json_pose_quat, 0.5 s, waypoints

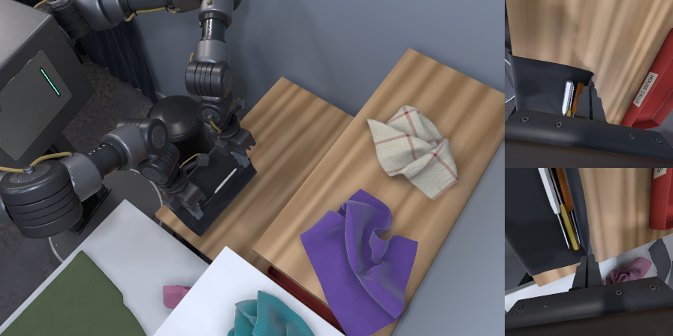R 537 4 873, 33 -6 -94, 92 -18 34, 2. L 577 186 873, 33 -6 -94, 92 -18 34, 2. Base. Camera 858 -269 1842, -23 41 -88, 90 44 -3
{"right": {"position": [0.537, 0.004, 0.873], "rotation": [0.133, 0.760, 0.626, 0.110], "gripper": 0.002}, "left": {"position": [0.577, 0.186, 0.873], "rotation": [0.132, 0.760, 0.627, 0.109], "gripper": 0.002}, "base": [0.000, 0.000, 0.000]}

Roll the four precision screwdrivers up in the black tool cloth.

{"right": {"position": [0.528, 0.006, 0.867], "rotation": [0.141, 0.759, 0.624, 0.119], "gripper": 0.003}, "left": {"position": [0.568, 0.188, 0.867], "rotation": [0.144, 0.758, 0.624, 0.122], "gripper": 0.003}}
